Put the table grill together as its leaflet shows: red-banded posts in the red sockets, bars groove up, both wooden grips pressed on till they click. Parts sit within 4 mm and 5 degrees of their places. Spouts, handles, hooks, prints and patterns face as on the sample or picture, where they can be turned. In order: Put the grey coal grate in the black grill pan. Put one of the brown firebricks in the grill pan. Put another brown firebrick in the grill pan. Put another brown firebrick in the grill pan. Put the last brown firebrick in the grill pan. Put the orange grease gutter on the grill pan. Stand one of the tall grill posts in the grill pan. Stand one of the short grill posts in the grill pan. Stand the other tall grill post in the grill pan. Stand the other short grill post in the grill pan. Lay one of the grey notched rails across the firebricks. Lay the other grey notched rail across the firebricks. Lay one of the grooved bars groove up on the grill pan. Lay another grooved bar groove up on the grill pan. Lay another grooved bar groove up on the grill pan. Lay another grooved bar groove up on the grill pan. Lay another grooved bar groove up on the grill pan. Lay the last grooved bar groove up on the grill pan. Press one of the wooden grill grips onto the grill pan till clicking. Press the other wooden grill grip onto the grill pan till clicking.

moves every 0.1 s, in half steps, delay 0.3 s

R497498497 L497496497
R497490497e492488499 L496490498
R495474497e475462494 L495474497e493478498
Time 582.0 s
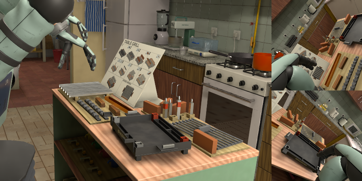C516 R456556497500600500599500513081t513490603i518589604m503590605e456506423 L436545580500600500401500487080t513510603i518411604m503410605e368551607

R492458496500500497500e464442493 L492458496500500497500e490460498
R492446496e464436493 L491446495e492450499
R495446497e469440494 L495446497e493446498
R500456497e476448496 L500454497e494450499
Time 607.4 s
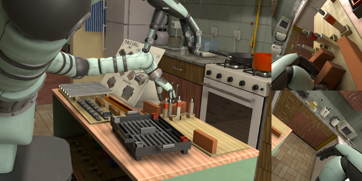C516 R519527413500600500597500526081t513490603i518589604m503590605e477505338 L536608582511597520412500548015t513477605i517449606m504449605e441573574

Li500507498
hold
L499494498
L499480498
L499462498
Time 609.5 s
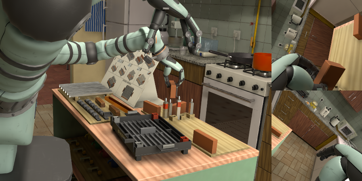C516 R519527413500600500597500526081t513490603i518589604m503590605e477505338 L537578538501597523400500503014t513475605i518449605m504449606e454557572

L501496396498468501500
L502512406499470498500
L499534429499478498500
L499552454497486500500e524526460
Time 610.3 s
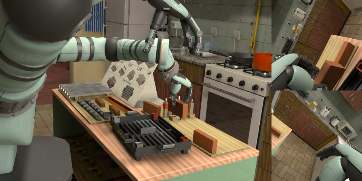C516 R519527413500600500597500526081t513490603i518589604m503590605e477505338 L538585500492597521407500465014t513476605i518449605m504450606e480548547

L496516501
L496502501
hold
hold
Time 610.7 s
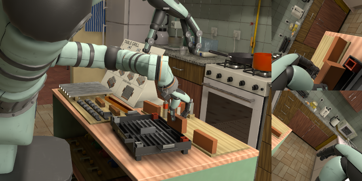C516 R519527413500600500597500526081t513490603i518589604m503590605e477505338 L538596500492597521407500464014t513476605i518449605m504450606e480556546

hold
hold
L497496503
hold
L497496503
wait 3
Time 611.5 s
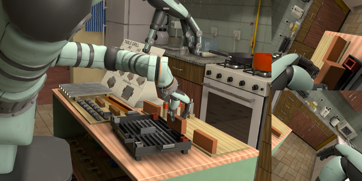C516 R519527413500600500597500526081t513490603i518589604m503590605e477505338 L538596500492597521407500464014t513476605i518449605m504450606e480557546

L497498500504504502500
L500502500508508504500
L500506500507506502500
L497508500
L497506500
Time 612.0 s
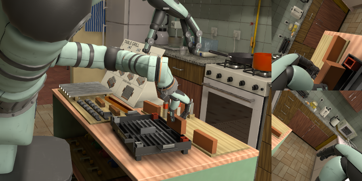C516 R519527413500600500597500526081t513490603i518589604m503590605e477505338 L538596500491597523406500466014t513476605i518449605m504450606e480557546

L497506500
L496506501i499505498m500508496
L497506503
L498506501
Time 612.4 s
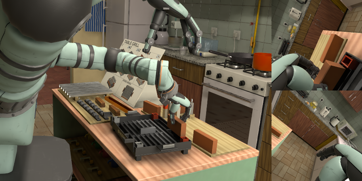C516 R519527413500600500597500526081t513490603i518589604m503590605e477505338 L539599500491596525405500468014t513476605i518449605m504450606e480558545

L497508500
L496508501
L497506503
L498506501
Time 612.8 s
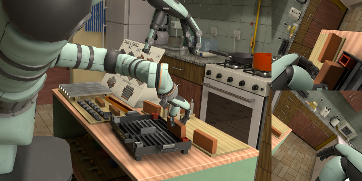C516 R519527413500600500597500526081t513490603i518589604m503590605e477505338 L539601500491596525405500468013t513476605i517449605m504450605e480559545

L498508501
L498506501
L497506500500500500500
hold
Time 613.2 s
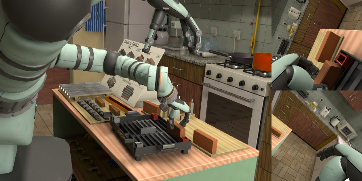C516 R519527413500600500597500526081t513490603i518589604m503590605e477505338 L538603500491596525405500468014t513476605i517449605m504450605e480561545

hold
L497498503t500490497i500503499m500505497
Lt500497499i500501500m500502499
Lt500501500i500499500m500499500
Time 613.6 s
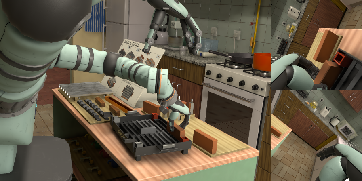C516 R519527413500600500597500526081t513490603i518589604m503590605e477505338 L538605500491596525405500468013t513476605i517449605m504450605e479562545

Lt500501500i500499500m500499500
Lt500502500i500498500m500498500
Lt500502500i500497500m500498500
Lt500504500i500496500m500496500
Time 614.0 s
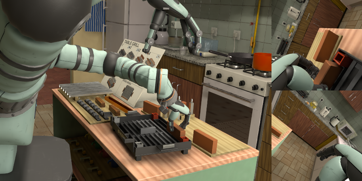C516 R519527413500600500597500526081t513490603i518589604m503590605e477505338 L538605500491596525405500468016t513477605i517448605m504449605e479562545

Lt500503500i500497500m500496500
Lt500501500m500496500
Li500499500
L497494500t500499500
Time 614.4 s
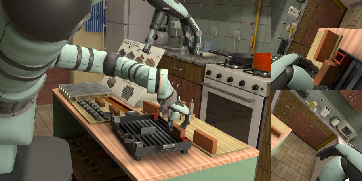C516 R519527413500600500597500526081t513490603i518589604m503590605e477505338 L538605500491596525405500468022t513480605i517445605m504446605e479562545

L497482500m499499500
L497464503i500499501
L496444511
L492432525497498500500t500501500i500497500m500498500
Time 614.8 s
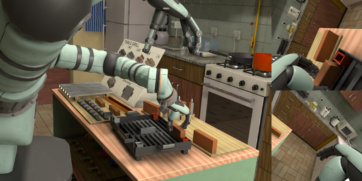C516 R519527413500600500597500526081t513490603i518589604m503590605e477505338 L538604500491596525405500468024t513480605i517443605m504443605e479562545

L483440552495494497500
L476458578492490496500
L474476595491488495500e443500569
L473490604491488495500e433510569
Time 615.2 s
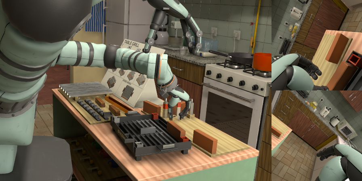C516 R519527413500600500597500526081t513490603i518589604m503590605e477505338 L537593504491597524406500467026t513480605i517442605m503441605e479555548

L471494605491488495500e427506566
L470494603491488495500e424504559
L472494602492488496500
L472494602491488495500
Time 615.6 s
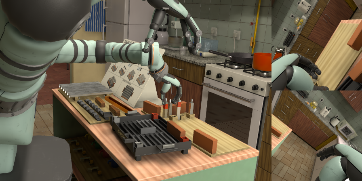C516 R519527413500600500597500526081t513490603i518589604m503590605e477505338 L532588525494599516409501459028t513481605i517440605m503440605e467554563

L472494602491488495500
L472496599491488495500
L474508592491488495500
L477522583492488496500
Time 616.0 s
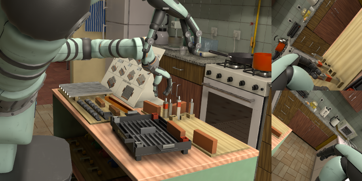C516 R519527413500600500597500526081t513490603i518589604m503590605e477504338 L526588547497600508413501451028t513481605i517440605m503440605e449553575

L482540561496492498500
L489552534499496498500
L494546515499498498500
L497532503
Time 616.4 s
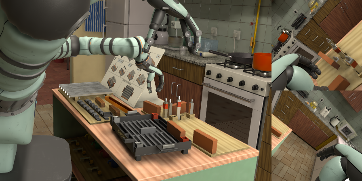C516 R518527413500600500597500526081t513490603i518589604m503590605e477504338 L522592567499600501418500443028t513481605i517440605m503440605e434552581

L499516498
hold
hold
hold
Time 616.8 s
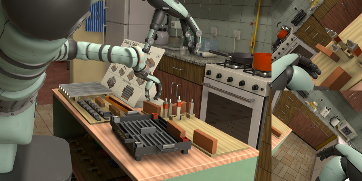C516 R519527413500600500597500526081t513490603i518589604m503590605e477504338 L521601570500600500418500442028t513481605i517440605m503440605e431555582

hold
hold
L497496497
hold
L499496498
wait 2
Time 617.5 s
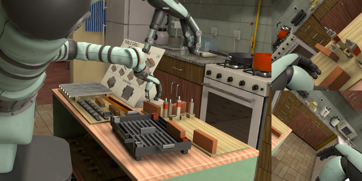C516 R519527413500600500597500526081t513490603i518589604m503590605e477504338 L521601570500600500418500442028t513481605i517440605m503440605e431556582

L499512498
L500526497
L500530500
L499526498
L499514498
L497502500
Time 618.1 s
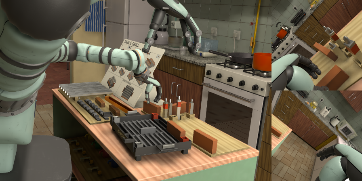C516 R519527413500600500597500526081t513490603i518589604m503590605e477504338 L521604570500600500418500442028t513481605i517440605m503440605e431557581

hold
Lt500496500i500502500m500503500
Lt500494500i500504500m500505500
Lt500494500m500505500
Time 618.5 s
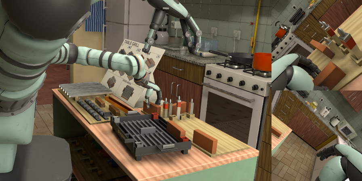C516 R519527413500600500597500526081t513490603i518589604m503590605e477504338 L521608570500600500418500442028t513481605i517440605m503440605e431560581

Lt500495500i500504500m500505500
Lt500495500i500504500m500505500
Lt500499500m500505500
Li500504500m500500499
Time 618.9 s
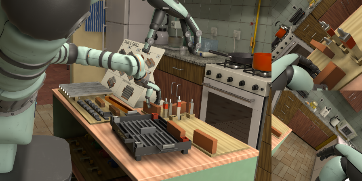C516 R519527413500600500597500526081t513490603i518589604m503590605e477504338 L521608570500600500418500442019t513476605i517443605m503445605e431559581

Lt500496499i500501500m500502499
Lt500490497i500502499
Lt501486496i500505498m500504499
Lt501486496i500506498m500505498
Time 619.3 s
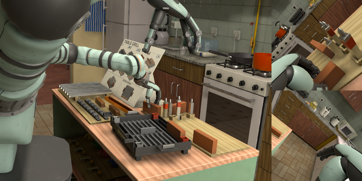C516 R519527413500600500597500526081t513490603i518589604m503590605e477504338 L521608570500600500418500442016t513476605i517447605m503447606e431559581

Li500507498
Lm500506498
hold
L499494498
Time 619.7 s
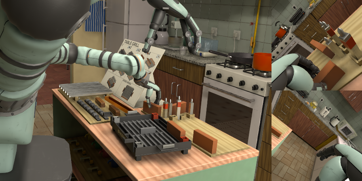C516 R519527413500600500597500526081t513490603i518589604m503590605e477504338 L521608570500600500418500442014t513473605i517446605m503447606e431559581

L499482498
L496466495
L494450487500502500500
L493442475
L488448453500504500500
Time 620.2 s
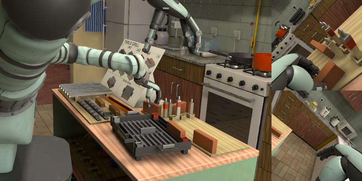C516 R519527413500600500597500526081t513490603i518589604m503590605e477504338 L521607570500600500418500442014t513473605i517446605m503447606e431559581

L482460430500506500500
L478472412500508500500
L478482402500508500500
L477488401500508500500
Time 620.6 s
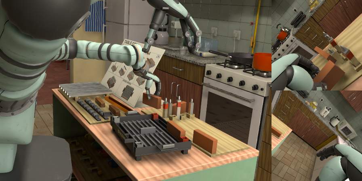C516 R518527414500600500597500526081t513490603i518589604m503590605e477504338 L520597564500600500417500444014t513473605i517446605m503447606e432554582

L475488399498508501500
L475488399498508501500
L475488399500510500500
L475488399500510500500
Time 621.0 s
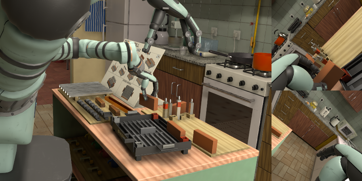C516 R519527413500600500597500526081t513490603i518589604m503590605e477504338 L515593544501600501414501449014t513473605i517446605m503447606e437554580

L475488399498508501500
L475486399498508501500
L475486399498508501500
L475486399500508500500
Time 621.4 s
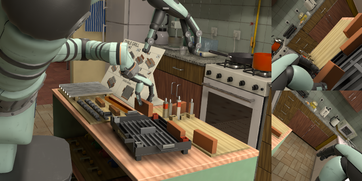C516 R519527413500600500597500526081t513490603i518589604m503590605e477504338 L510591522501600501411501455014t513473605i517446605m503447606e450554575

L476490404500508500500e574476433
L479506419497508500500t500488496
L482524440498506501500
L489530468
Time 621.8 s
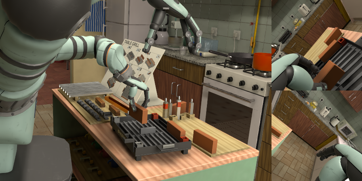C516 R519527413500600500597500526081t513490603i518589604m503590605e477504338 L505589500500600501408501460014t513473605i517446605m503447606e467548563

L494526489
L497514500
hold
hold
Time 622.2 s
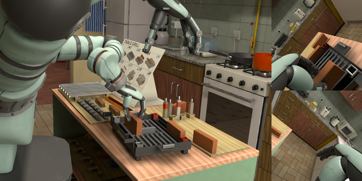C516 R519527413500600500597500526081t513490603i518589604m503590605e477504338 L502593486500600501407500464013t513473605i517446605m503447606e477548552

L497496500499500498500
hold
hold
L497496503
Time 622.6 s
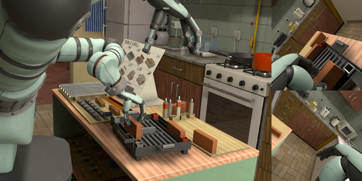C516 R519527413500600500597500526081t513490603i518589604m503590605e477504338 L502596486500600500407500464013t513473605i517446605m503447606e477550552

hold
L496498501503504500500
L494500499506510498500
L493502501506510498500
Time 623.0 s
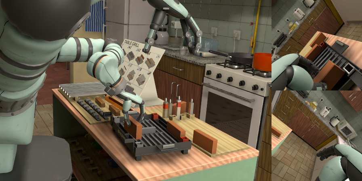C516 R519527413500600500597500526081t513490603i518589604m503590605e477504338 L502596486501600500407500464013t513473605i517446605m503447606e477550552

L496506501t499489497m501506498
L496508501
L496508501
L498508501
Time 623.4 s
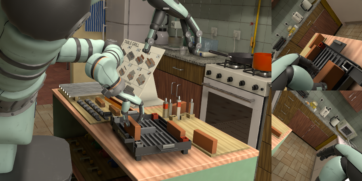C516 R519527413500600500597500526081t513490603i518589604m503590605e477504338 L501597486501600503405502469013t513473605i517446605m503447606e477551552

L498508501e497522503
L497506500
L497506500
L497508500
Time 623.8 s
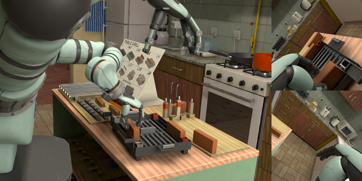C516 R519527413500600500597500526081t513490603i518589604m503590605e477504338 L501599486501600503405502469014t512473605i518447605m504447606e476554552

L497508500
L498508501
L497508503
L497508503
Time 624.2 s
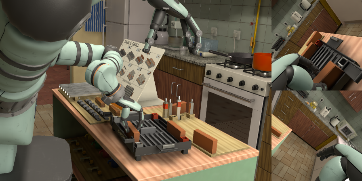C516 R519527413500600500597500526081t513490603i518589604m503590605e477505338 L501602486501600503405502469014t512473605i518447605m504447606e476557552

L497510503
L495508504
L495506504
L497496503
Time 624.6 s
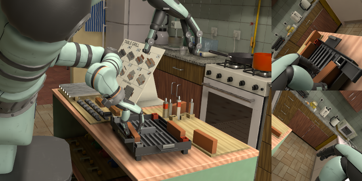C516 R519527413500600500597500526081t513490603i518589604m503590605e477505338 L501604486502600503405502469013t513473605i518447605m504447606e476559552

hold
hold
Lt500488496m500505498
hold
